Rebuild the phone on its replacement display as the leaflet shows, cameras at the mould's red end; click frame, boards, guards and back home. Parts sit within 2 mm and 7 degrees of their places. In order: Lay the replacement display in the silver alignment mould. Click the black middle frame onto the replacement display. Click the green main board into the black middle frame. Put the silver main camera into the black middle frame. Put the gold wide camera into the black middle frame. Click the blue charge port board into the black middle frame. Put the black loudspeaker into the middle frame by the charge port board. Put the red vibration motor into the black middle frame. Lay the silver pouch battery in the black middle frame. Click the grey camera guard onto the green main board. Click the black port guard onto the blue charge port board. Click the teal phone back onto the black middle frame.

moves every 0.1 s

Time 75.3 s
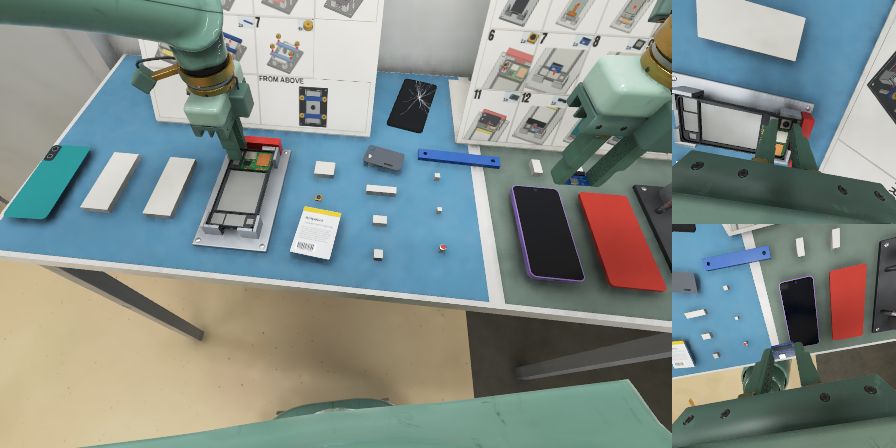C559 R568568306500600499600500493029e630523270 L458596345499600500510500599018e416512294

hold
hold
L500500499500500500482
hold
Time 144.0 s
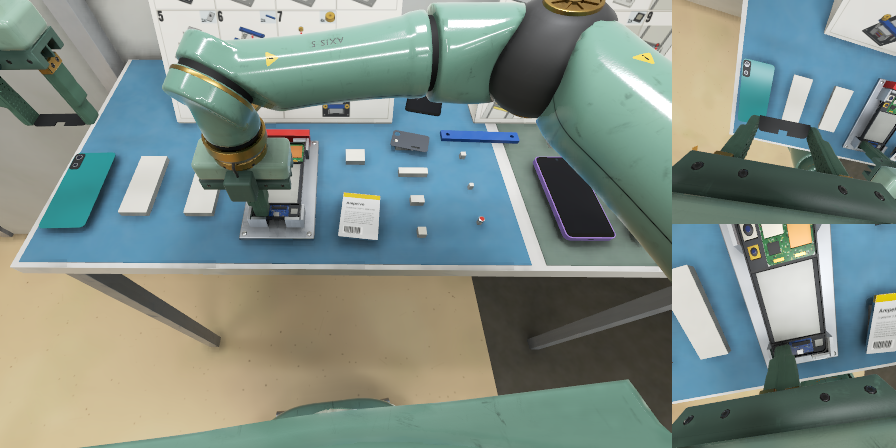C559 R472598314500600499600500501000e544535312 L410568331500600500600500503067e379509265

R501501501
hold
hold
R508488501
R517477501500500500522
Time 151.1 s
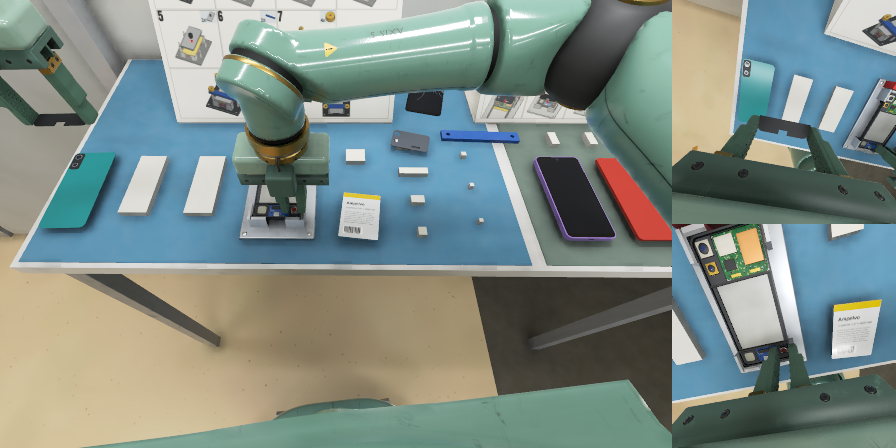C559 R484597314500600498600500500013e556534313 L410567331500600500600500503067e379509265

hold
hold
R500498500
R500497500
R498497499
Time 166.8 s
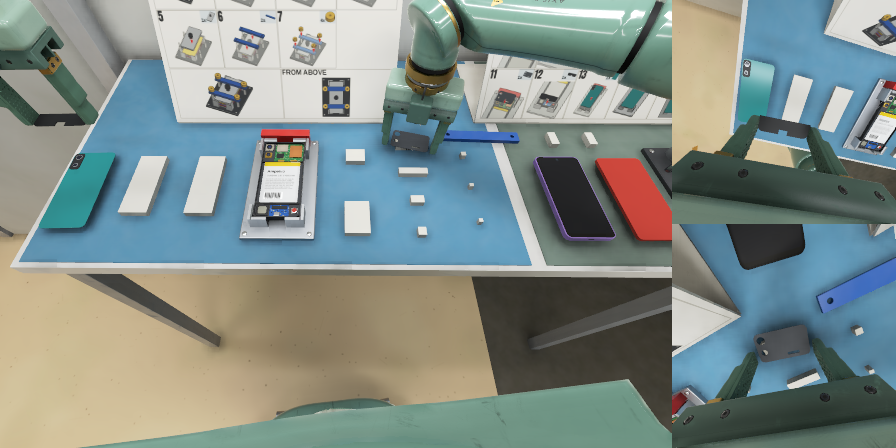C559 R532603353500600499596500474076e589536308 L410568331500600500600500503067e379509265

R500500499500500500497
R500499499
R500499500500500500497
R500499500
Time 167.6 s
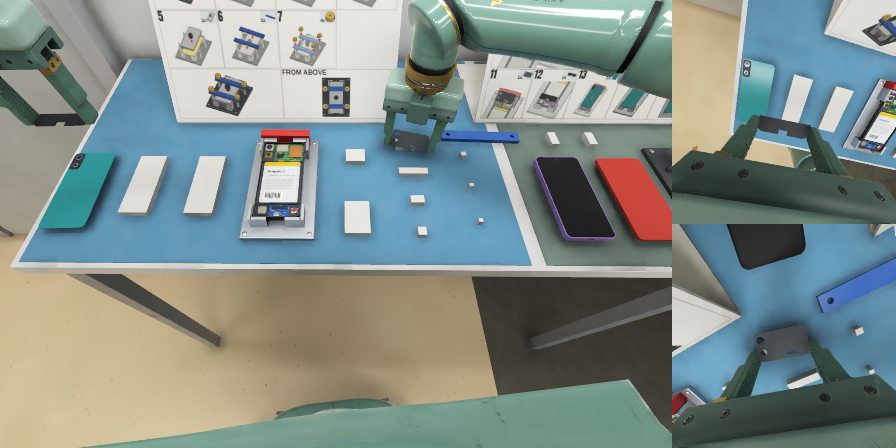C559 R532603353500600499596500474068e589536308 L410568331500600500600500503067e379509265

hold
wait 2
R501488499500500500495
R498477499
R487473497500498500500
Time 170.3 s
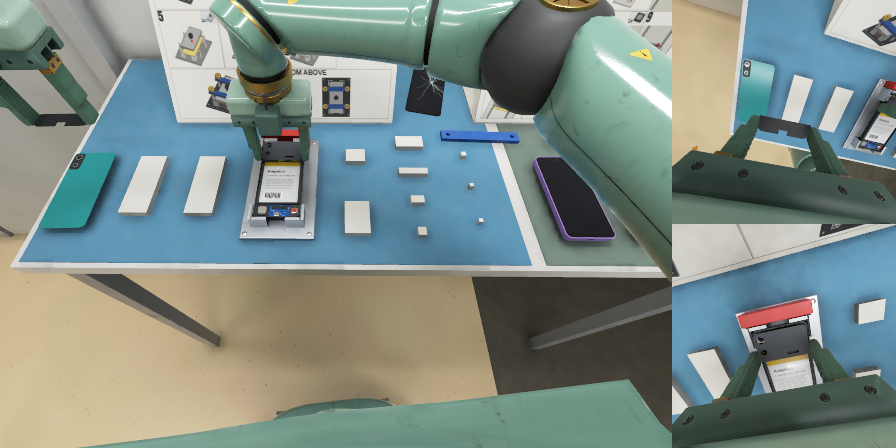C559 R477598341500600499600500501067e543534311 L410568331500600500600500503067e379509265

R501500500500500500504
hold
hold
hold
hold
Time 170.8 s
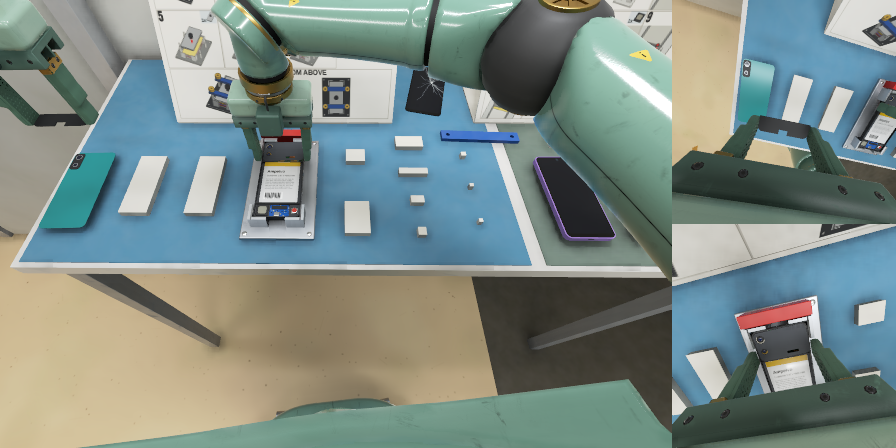C559 R477598341500600499600500501071e543534312 L410568331500600500600500503067e379509265

R500496499
R500494500500501500500
R500495506
R501498511
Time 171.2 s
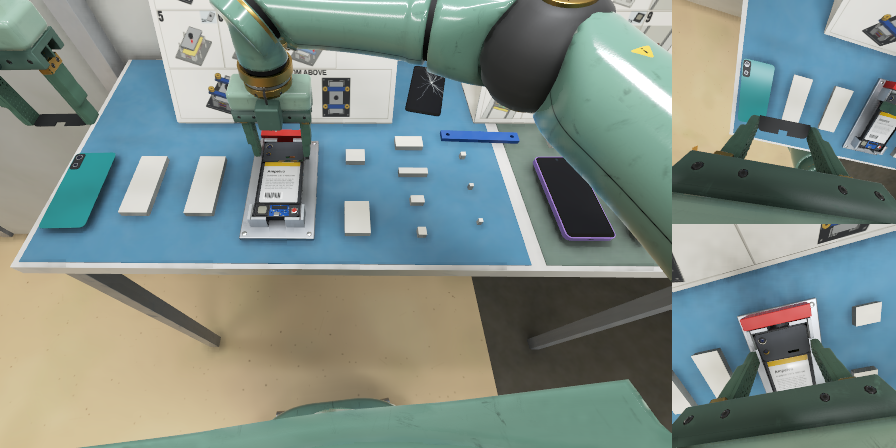C559 R477596343500600498600500500071e542533311 L410568331500600500600500503067e379509265

R501500508
hold
hold
R500499499501500500460
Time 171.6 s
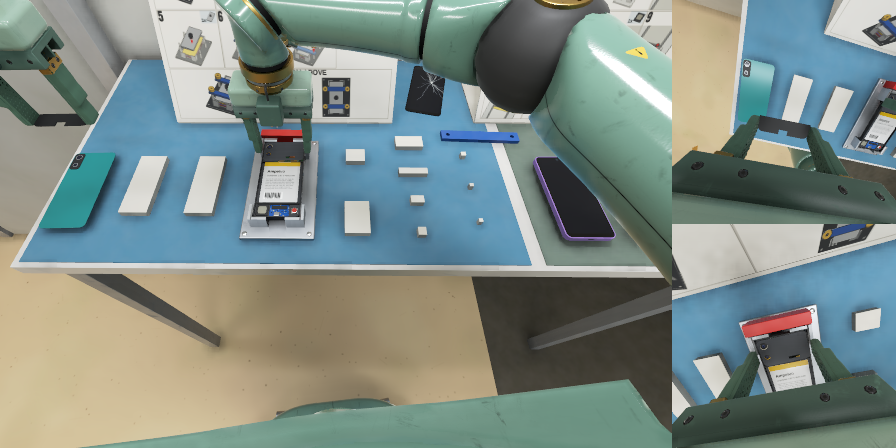C559 R477597344500600499600500500069e541534311 L410568331500600500600500503067e379509265

R500499500501500500460
R501499500500500500460
R501499500500500500468
hold
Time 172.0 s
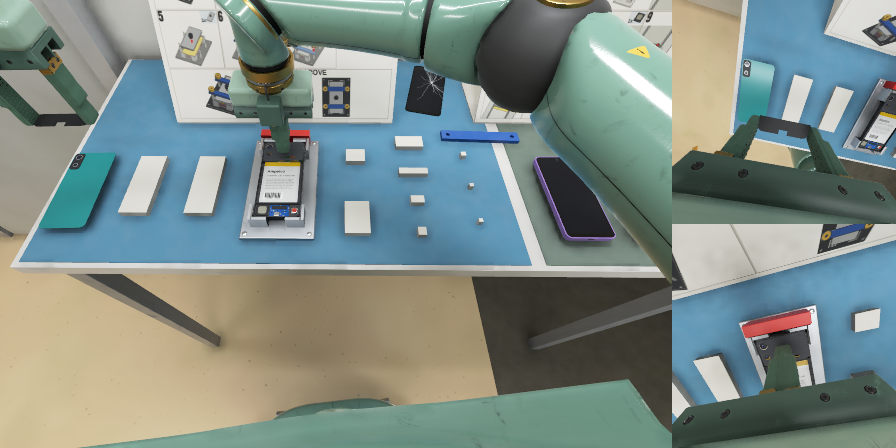C559 R477596344500600499600500500000e541533311 L410568331500600500600500503067e379509265

hold
R500500499
R500504499
R500506499
R500504500
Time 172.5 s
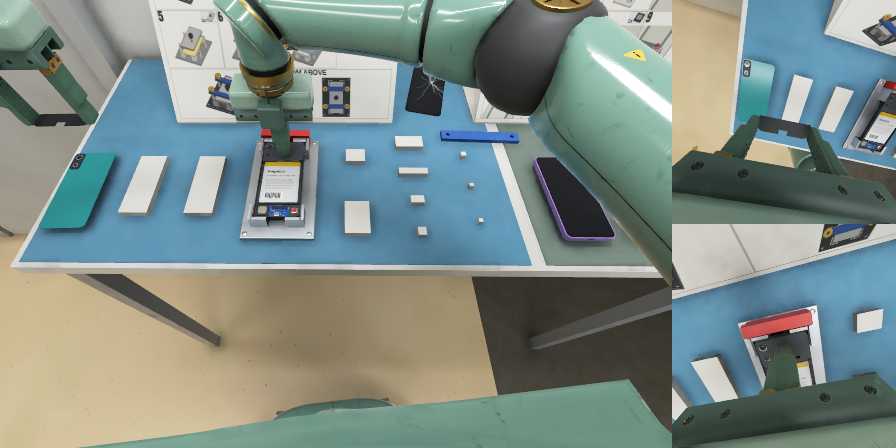C559 R477598344500600499600500500000e541534311 L410568331500600500600500503067e379509265

R500501500
R500501499
R499501498
R498501497
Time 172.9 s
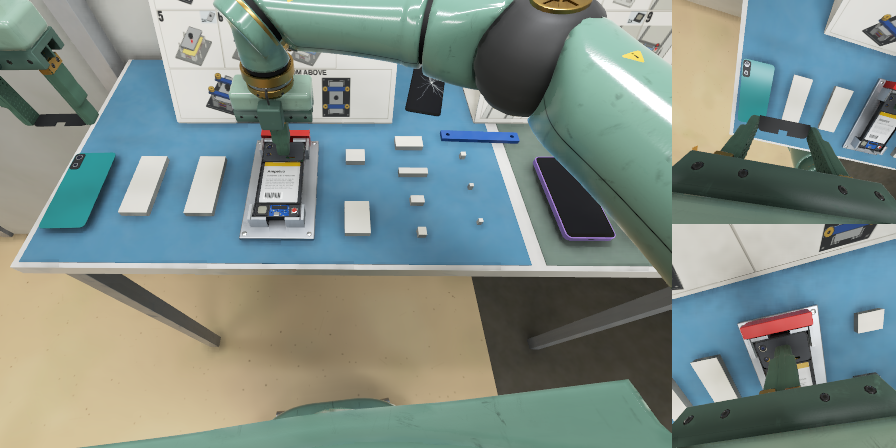C559 R477598344500600499600500500000e541534311 L410568331500600500600500503067e379509265

R498501496
R500500497
R503500498
R504500502
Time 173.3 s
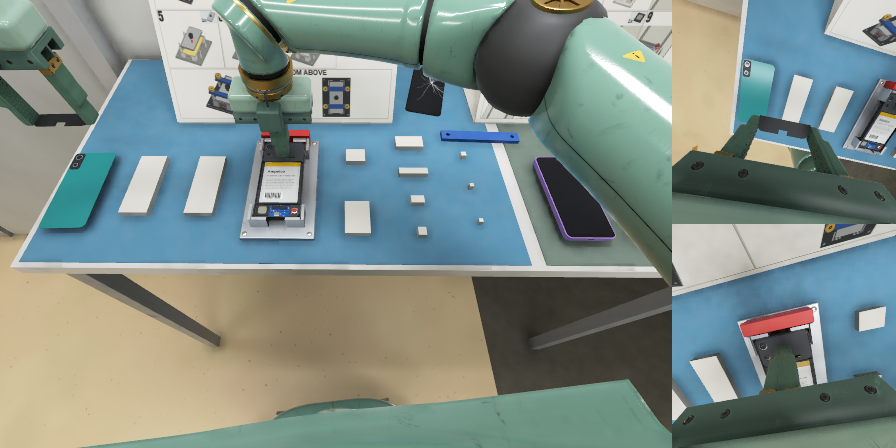C559 R477598344500600499600500500000e542534311 L410568331500600500600500503067e379509265

R502500504
R499500504
R496500501
R497502498
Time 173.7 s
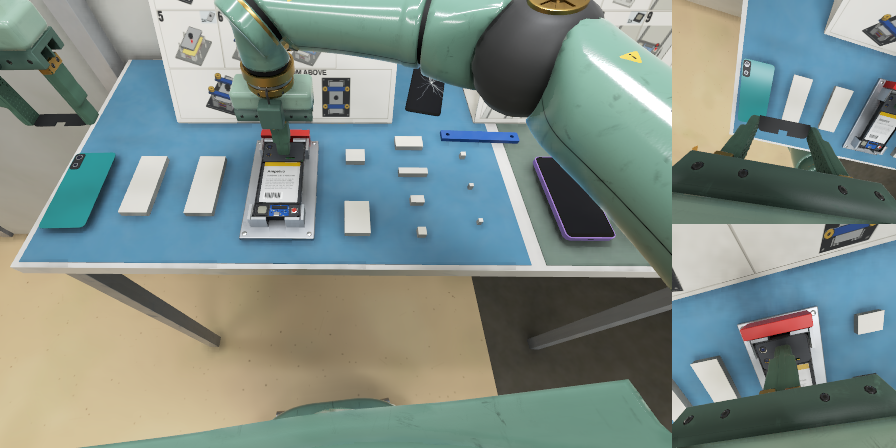C559 R477598345500600499600500500000e540534311 L410568331500600500600500503067e379509265

R500503496
hold
hold
R500504497
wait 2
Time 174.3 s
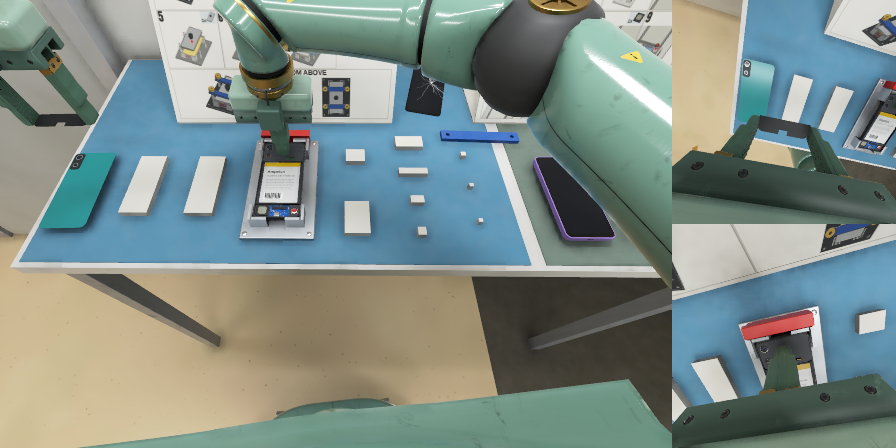C559 R477598345499600500600501500000e541534311 L410568331500600500600500503067e379509265

R505489495
R513476492499500500540
R529474490499500500540
R543483485499500500540
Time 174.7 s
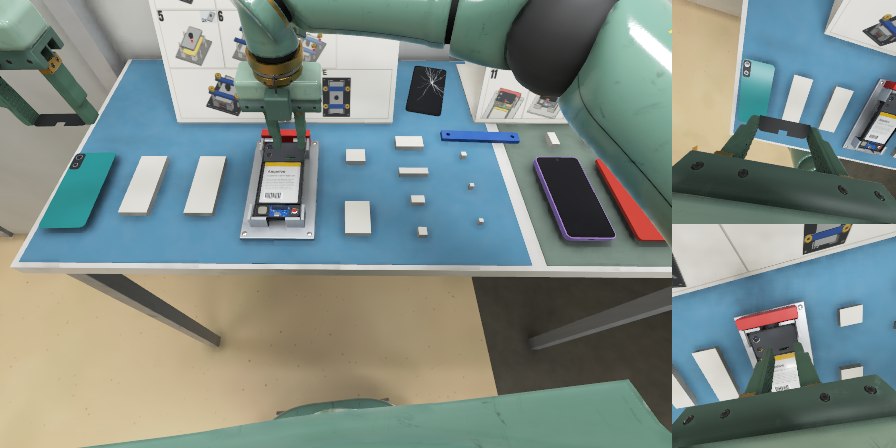C559 R483591342500600499600500500040e549530313 L410568331500600500600500503067e379509265

R550488483499500500540e558494503
R552489483499500500534 L503500499
R552489483 L513503496
R552489482 L527507494
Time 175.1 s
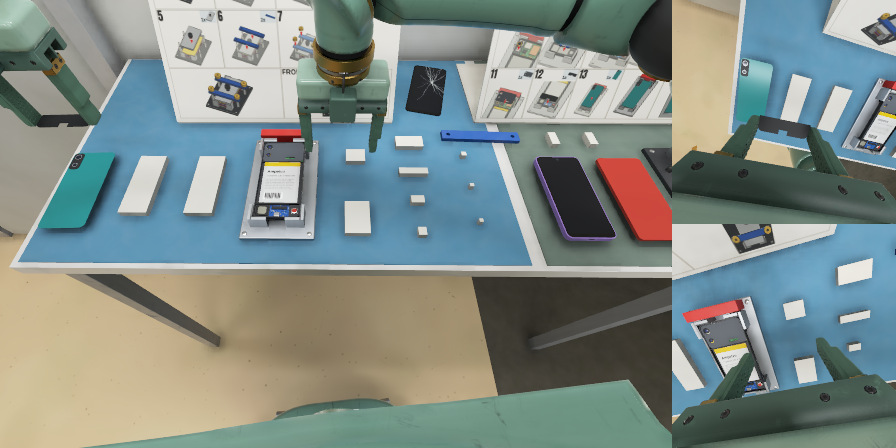C559 R504587335499600499600501500086e574527312 L413568330500600500600500503067e380508266

R552490482 L538511492
R552490483 L544513490
R551490483 L546514489
R550490483 L546514490500501499500
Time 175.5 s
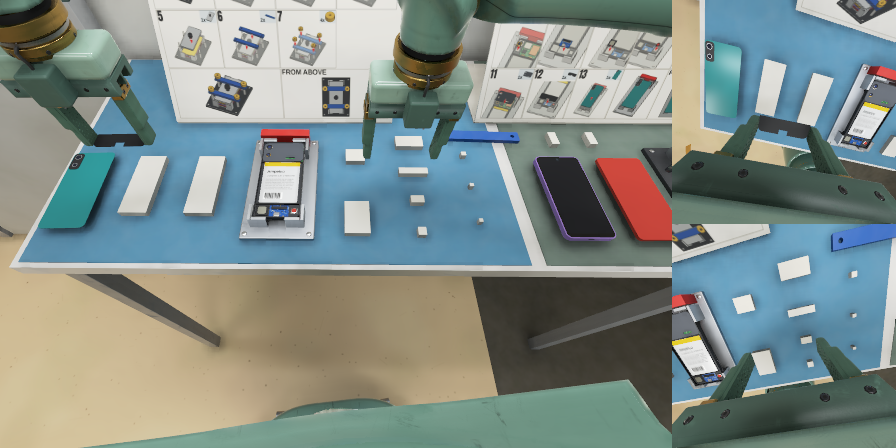C559 R526583329499600499600501500086e595524305 L430574326499600500600501503067e384508272

R542491486 L546514490
R531493489 L546514490
R516496493 L546514490
L545514489
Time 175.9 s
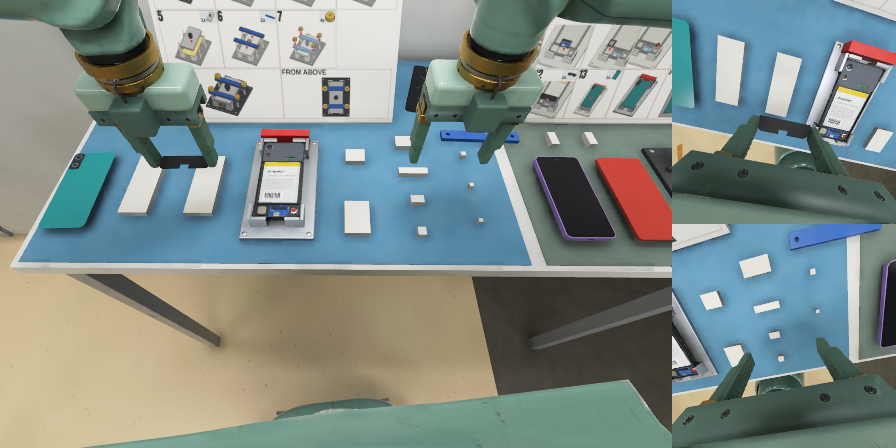C559 R539580324499600499600501500086e607522298 L450580323499600500600501502067e394507281

L545513489500501500500
L545513490
R501499500 L544515490
L540517491500500499500
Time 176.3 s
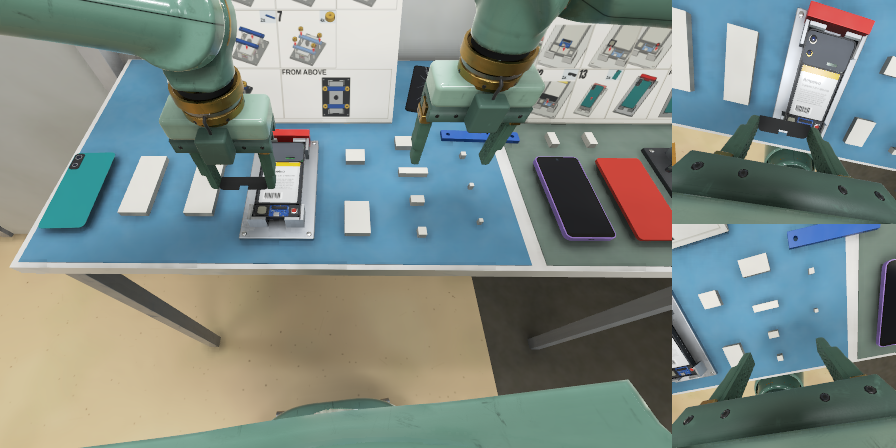C559 R539580324500600499600500500086e607522298 L469586319498600500600502501067e408508290

L527520494
L514520497
L505513498
hold
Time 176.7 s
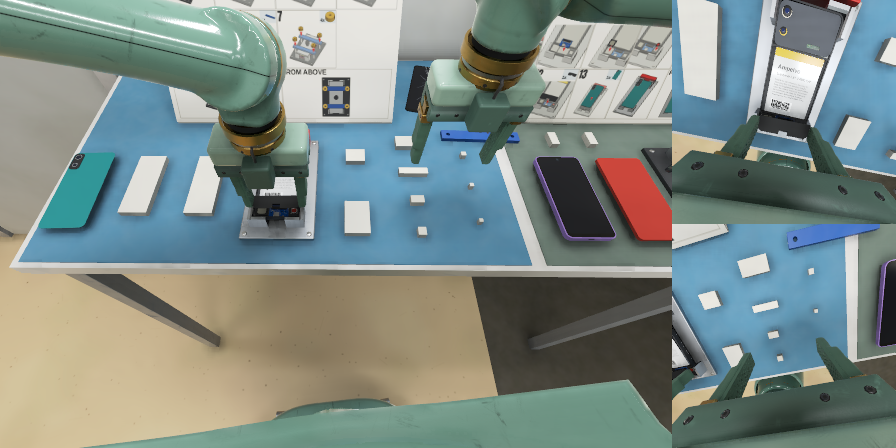C559 R539580324500600499600500500086e607522298 L477594317499600500600501502067e415512294

L499500500
L499500500
hold
hold
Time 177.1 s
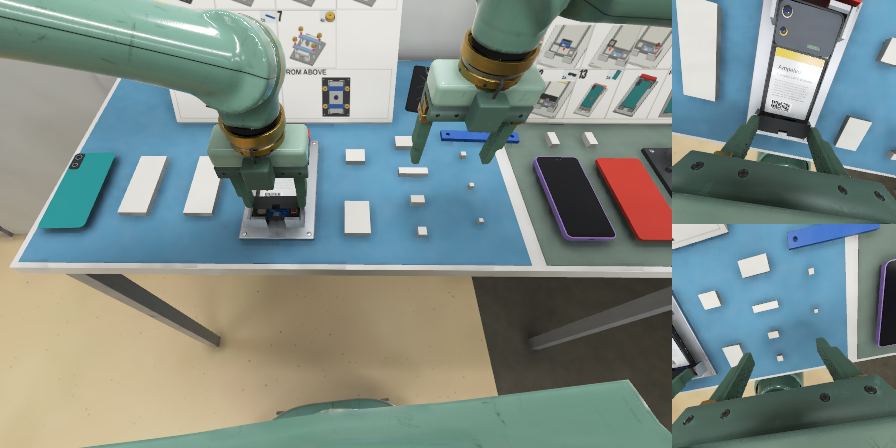C559 R539580324500600499600500500086e607522298 L477594317499600500600501501067e414512294

L499505498500501500500
L498510496500502500500
L499508497
L500502499500500500514
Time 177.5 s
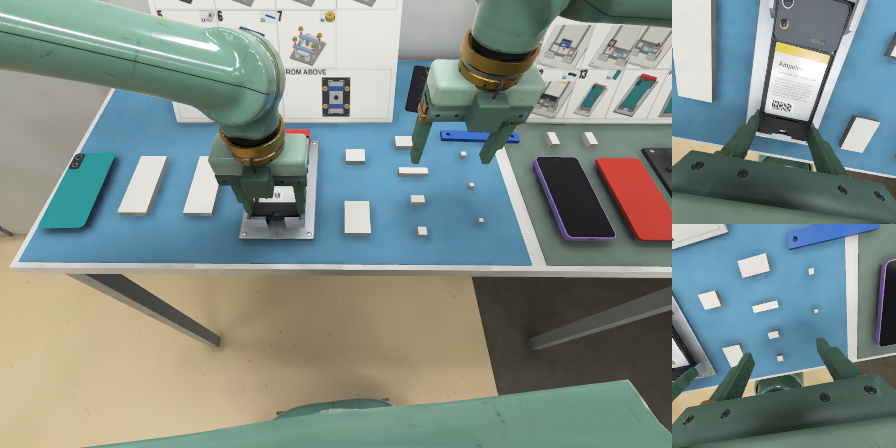C559 R539580324500600499600500500086e607522298 L477597316499600500600501500067e414514294

L500500500500500500505
hold
hold
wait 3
L500499499
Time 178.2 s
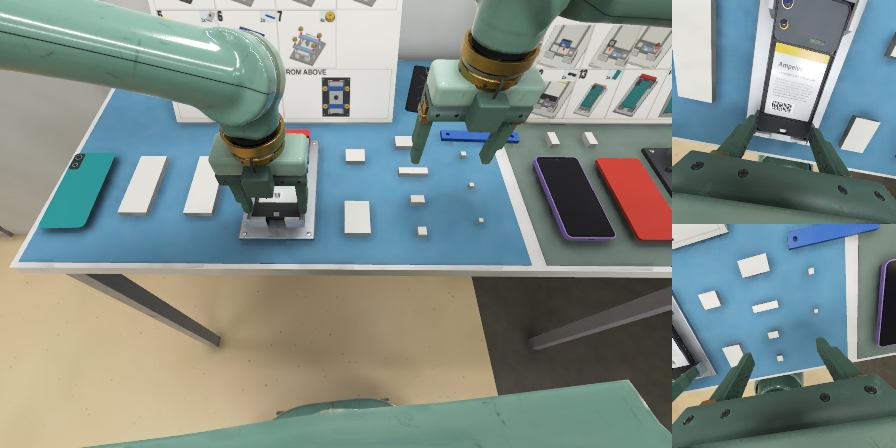C559 R539580324500600499600500500086e607522298 L476597316499600500600501500072e414514294

L500498500500499500500
L500497502
L500498503
hold
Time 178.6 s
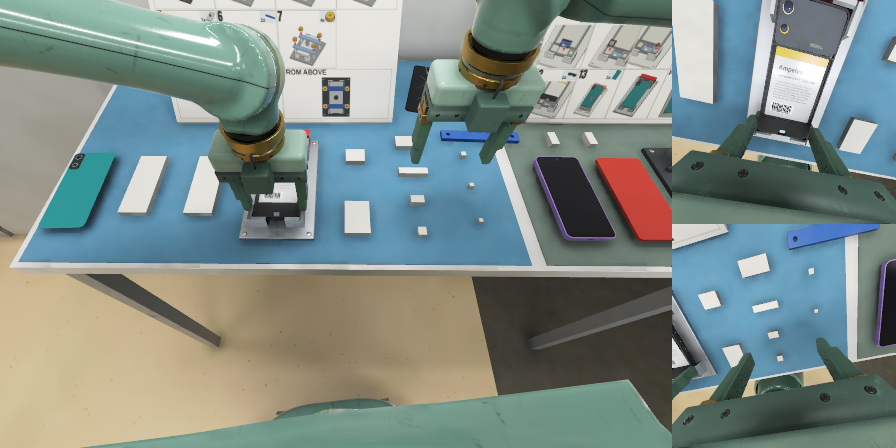C559 R539580324500600499600500500086e607522298 L476596317499600500600501501072e414514294

hold
L499500500500500500460
L499500500500500500460
L500500499500500500460
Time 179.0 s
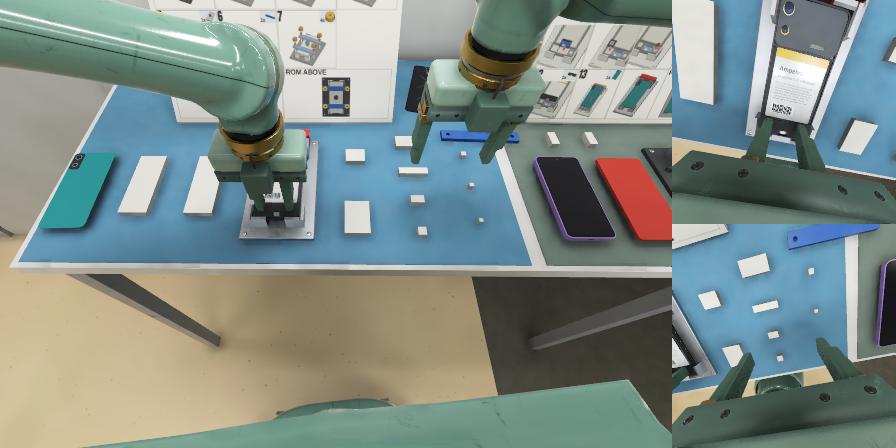C559 R539580324500600499600500500086e607522298 L476597317499600500600501500021e414514294

L500499499500500500468
hold
hold
L500500500
L500503500
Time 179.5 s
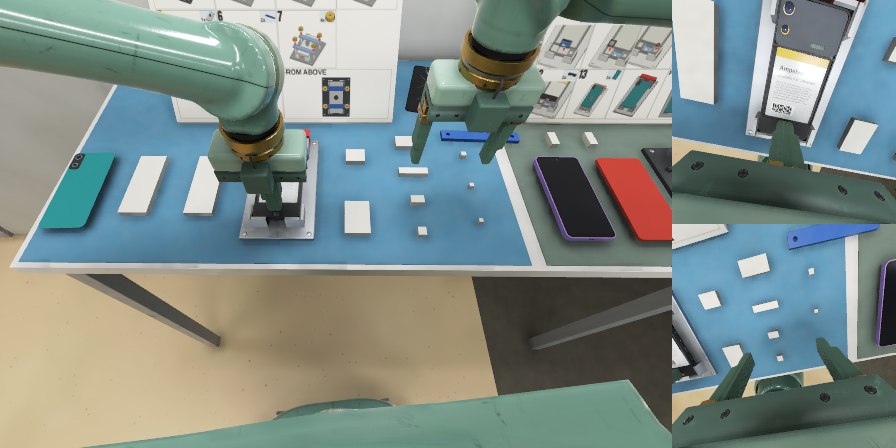C559 R539580324500600499600500500086e607522298 L476597317499600500600501500000e414514294

L501506499
L500505499
L500502499
L500501498
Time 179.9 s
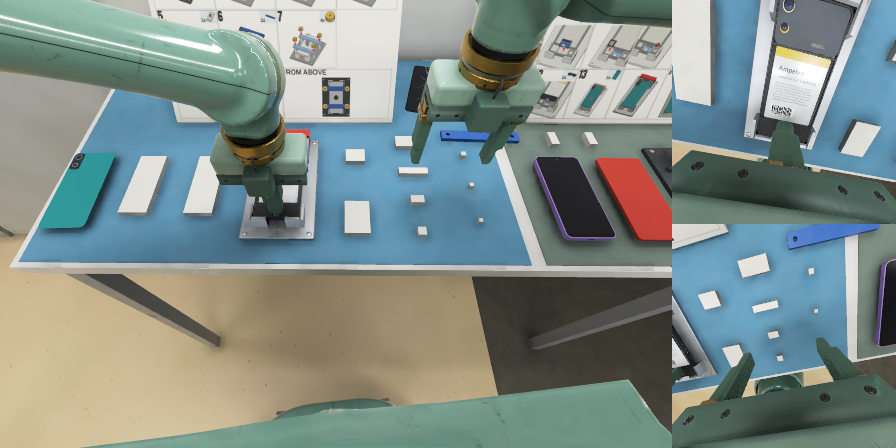C559 R539580324500600499600500500086e607522298 L476598317499600500600501500000e414515294

L500501497
L500501496
L501501495
L502501496
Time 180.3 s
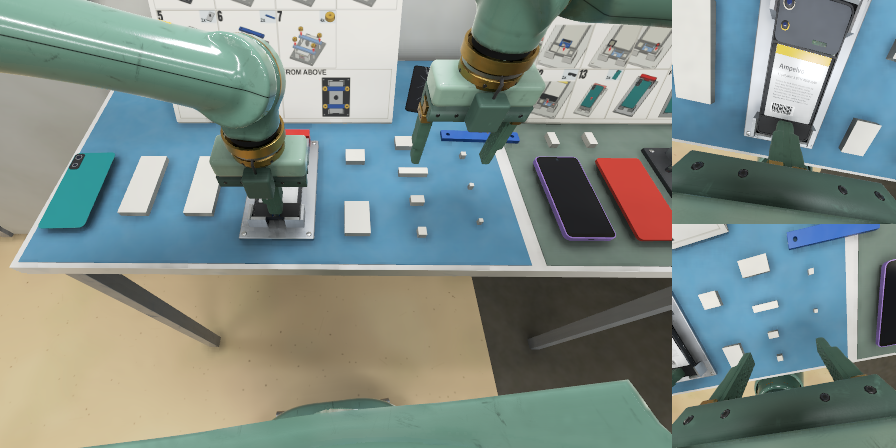C559 R539580324500600499600500500086e607522298 L476598316499600500600501501000e414515294

L502501497
L500501497
L497501498
L496501501
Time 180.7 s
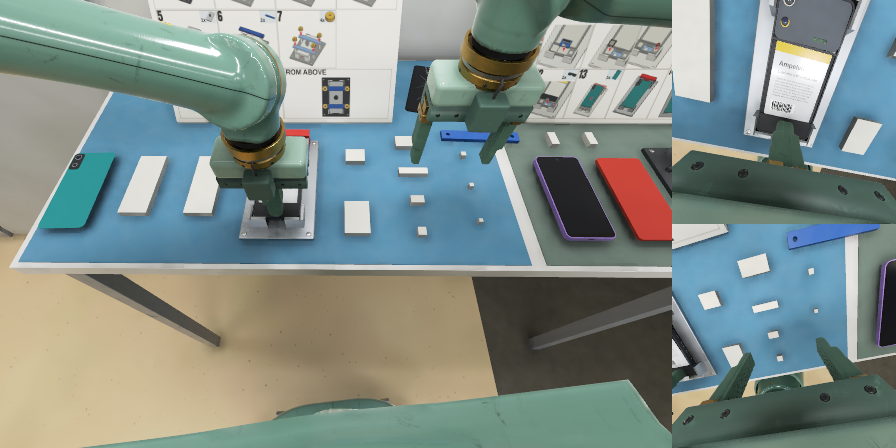C559 R539580324500600499600500500086e607522298 L476598316499600500600501500000e414515294

L498501503
L501501504
L504501502
L502503499
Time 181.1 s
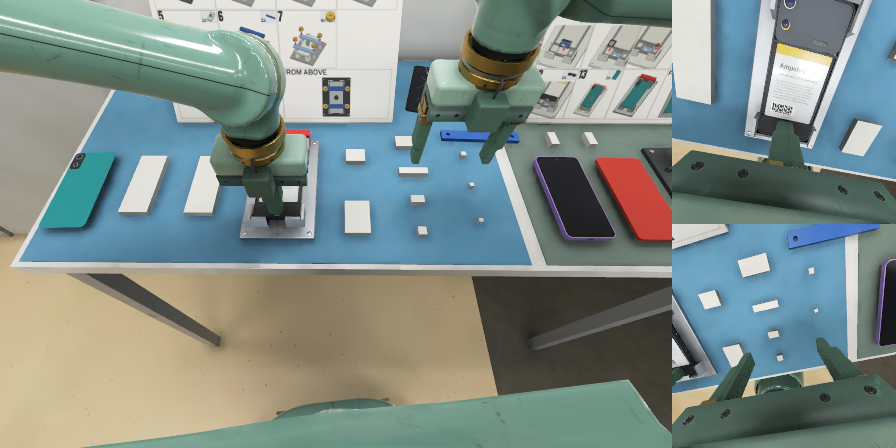C559 R539580324500600499600500500086e607522298 L477598317499600500600501501000e415515295

L500504497
hold
hold
hold
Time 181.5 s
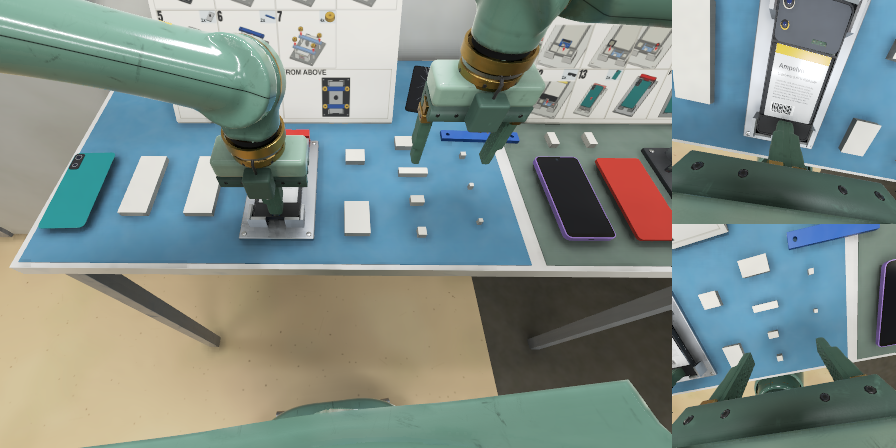C559 R539580324500600499600500500086e607522298 L476598317499600500600501501000e414515294

L494490498
L486479500499500500540
L469480504500500500540
L455492506500500500540
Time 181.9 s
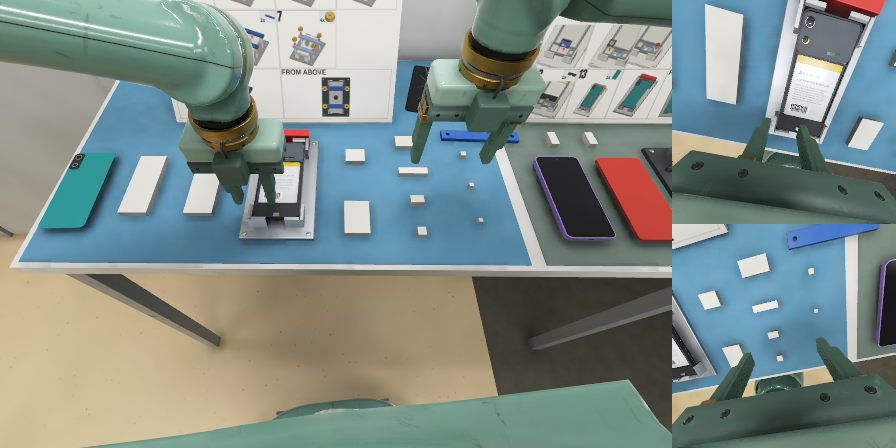C559 R539580324500600499600500500086e607522298 L467592317499600500600501501046e408511291

L448499508500499500540
L447500508500499500540
L447499508
L447499508
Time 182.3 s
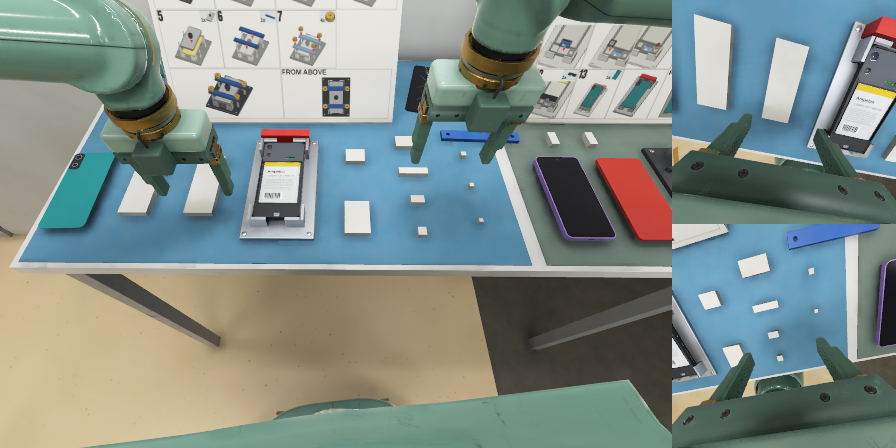C559 R539580324500600499600500500086e607522298 L444592321500600500600500501086e391514281

L447500508500499501500
L447500508
L447500508
L447499508500499501500e482505479
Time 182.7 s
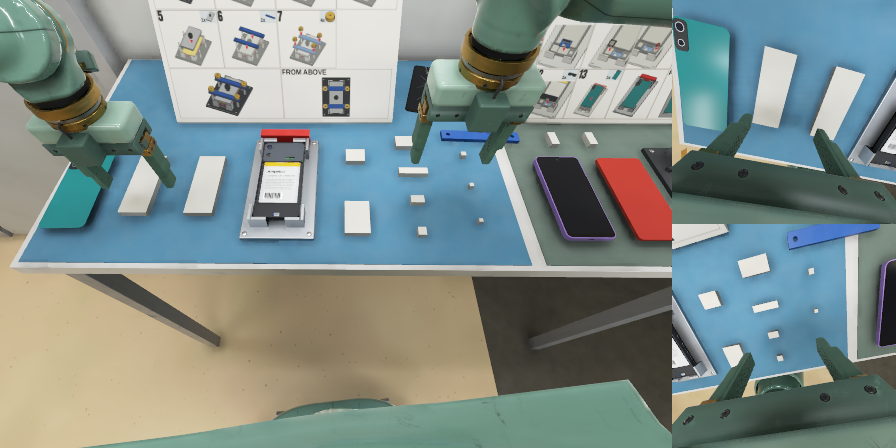C559 R539580324500600499600500500086e607522298 L422592324500600500600500502086e380517270

L447499508e485505481
L448499509e487505482
L448501508500499500500e489506484
L450502507
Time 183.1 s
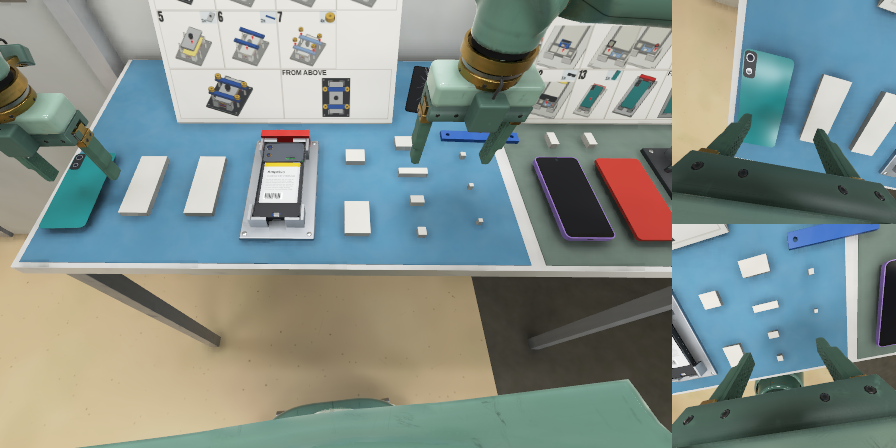C559 R539580325500600499600500500086e607522298 L399592328500600499600500503086e374520263

L462510505
L478516504
L490512502
hold
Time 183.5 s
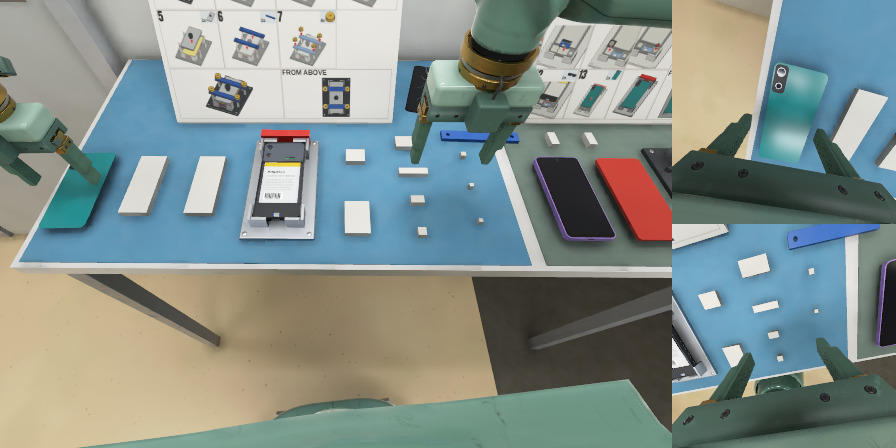C559 R539580324500600499600500500086e607522298 L390597329500600499600500503086e373524261

hold
hold
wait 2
L501500500
L502500500
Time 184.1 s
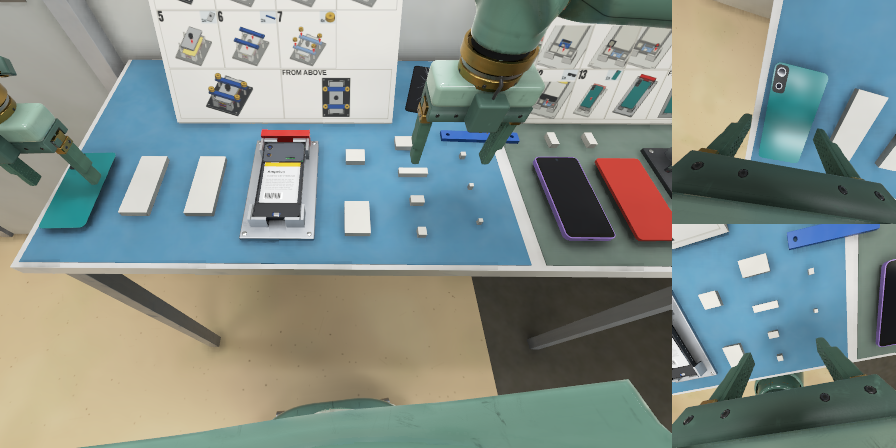C559 R539580324500600499600500500086e607522298 L390597329500600499600500503086e373524261

hold
hold
hold
L503505500
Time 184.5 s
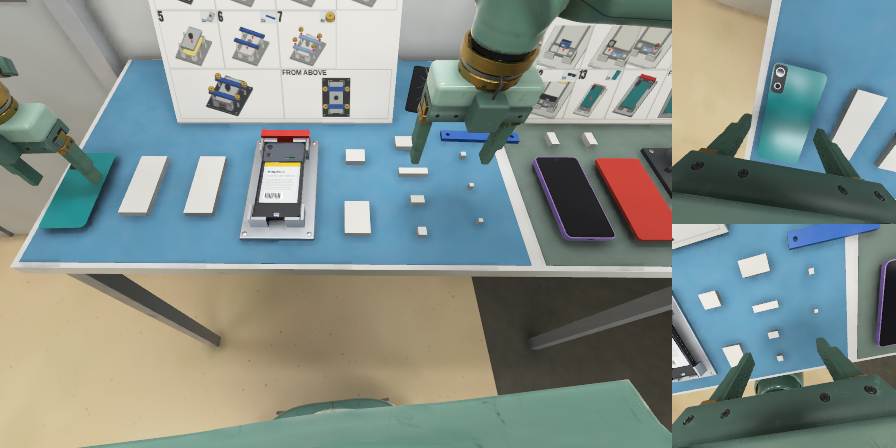C559 R539580324500600499600500500086e607522298 L391598329500600499600500503086e373524262

L505511500
L504512500
L502510499
L500506499
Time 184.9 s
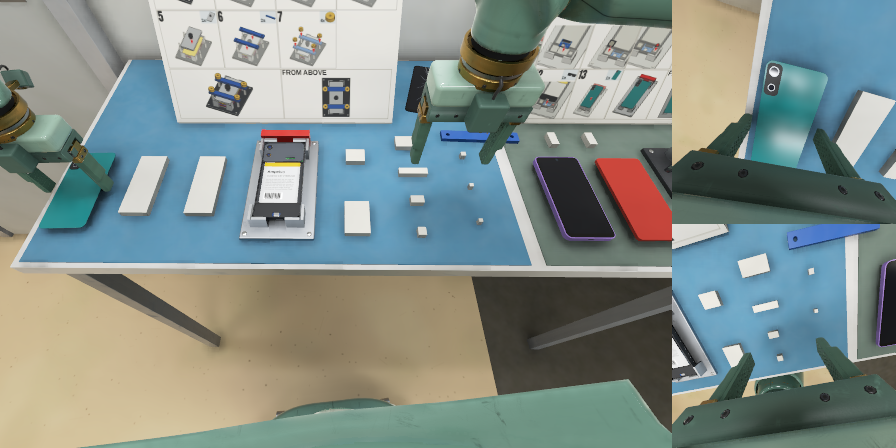C559 R539580324500600499600500500086e607522298 L392603329500600499600500503086e374525263

hold
hold
L500499499501500500497
hold
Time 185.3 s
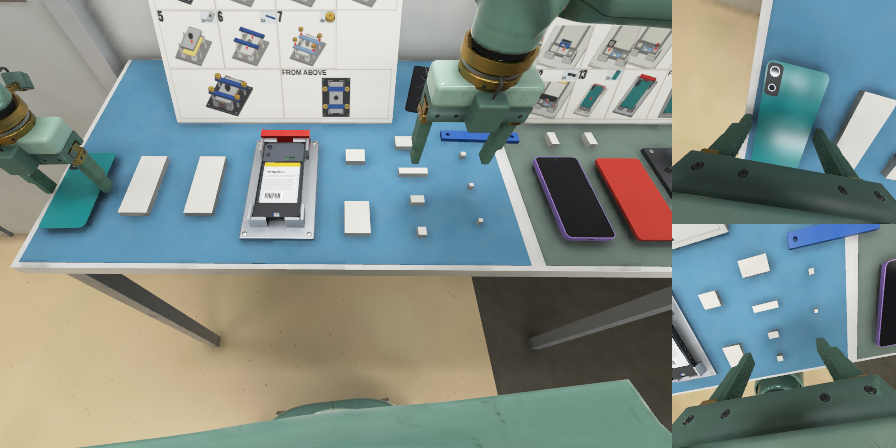C559 R539580324500600499600500500086e607522298 L392603329499600500600501503083e374526263

L500499500500500500497
hold
L501500500500500500497
hold
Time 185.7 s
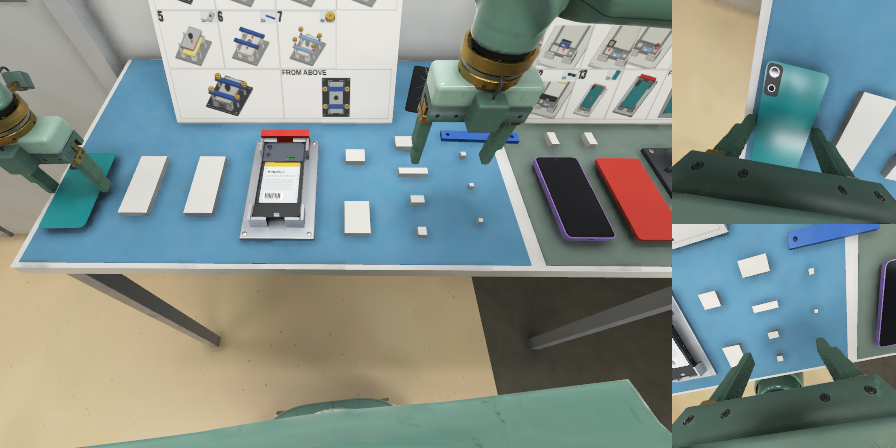C559 R539580324500600499600500500086e607522298 L392603329499600500600501503078e374526263

L500499499500500500497
hold
L500499499500500500497
hold
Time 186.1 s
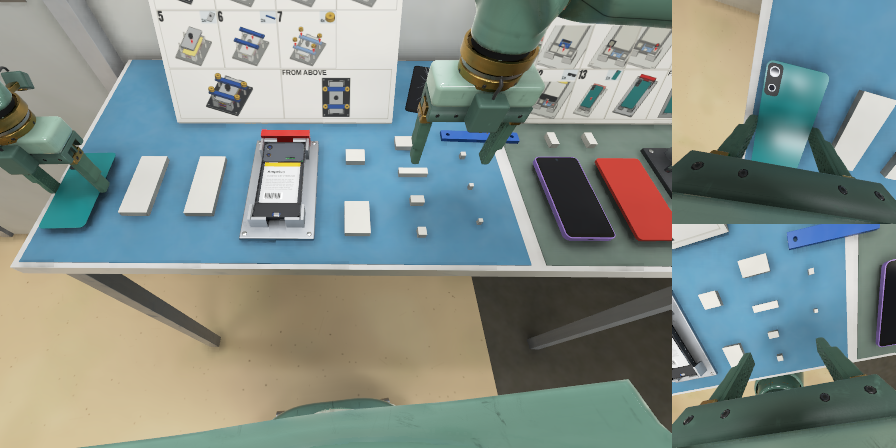C559 R539580324500600499600500500086e607522298 L392603329500600500600501503072e374526263

L500500500500500500497
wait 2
L500488500500500500496
L503476500
L516473499
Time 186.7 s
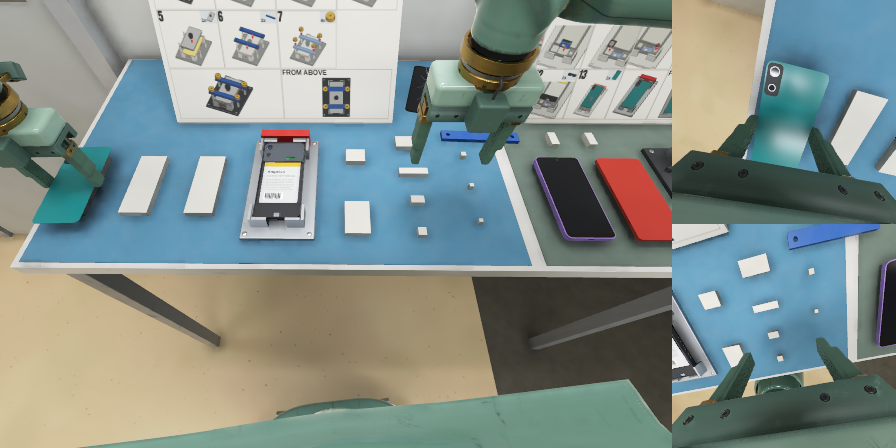C559 R539580324500600499600500500086e607522298 L393598329500600500600500504071e373524262

L531479499
L544488500e512487516
L552496500
L554499500500501500500
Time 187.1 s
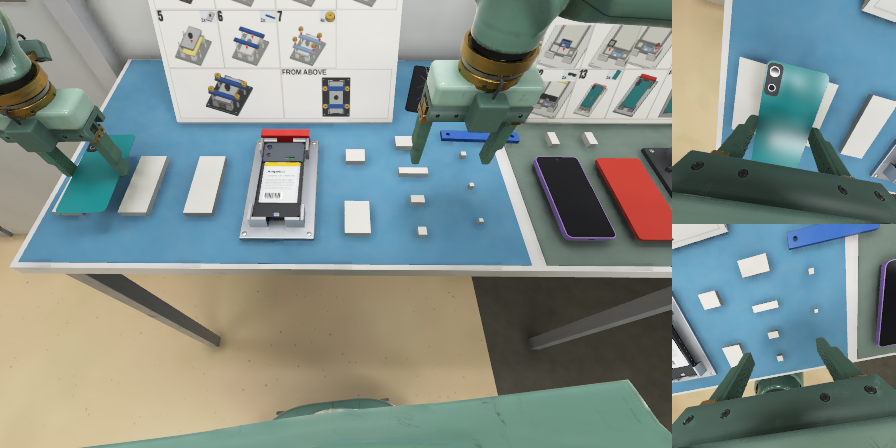C559 R539580324500600499600500500086e607522298 L410592329499600500600501504071e378519267

L555499500
L555499500500501499500
L554500500
L554500500
